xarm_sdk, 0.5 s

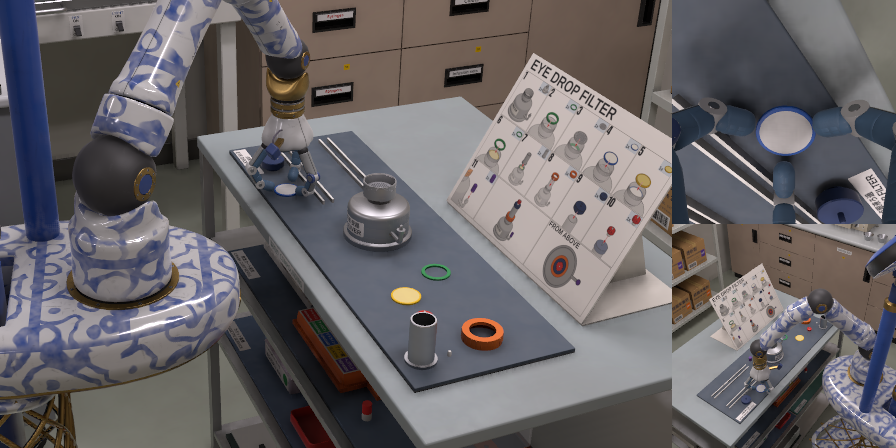R 351 375 14, 0 0 -100, -59 81 0, 47, tips 0 -31 133, 27 16 132, -27 16 132. Base. Camera 103 -1398 949, 16 86 -49, 98 -17 2
arm.set_servo_cartesian([351.4, 374.5, 13.8, 179.9, 0.2, -144.1])
arm.set_gripper_position(280)
arm.move_thumb(0.0, -31.4, 132.7)
arm.move_index(26.9, 15.9, 132.2)
arm.move_middle(-27.4, 15.9, 132.5)
base.move(0.0, 0.0, 0.0)

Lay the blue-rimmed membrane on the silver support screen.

arm.set_servo_cartesian([351.5, 374.6, 9.2, 179.9, 0.3, -144.1])
arm.set_gripper_position(230)
arm.move_thumb(0.0, -27.3, 132.7)
arm.move_index(22.9, 12.9, 132.2)
arm.move_middle(-23.4, 13.9, 132.4)
base.move(-0.1, 0.2, 0.0)
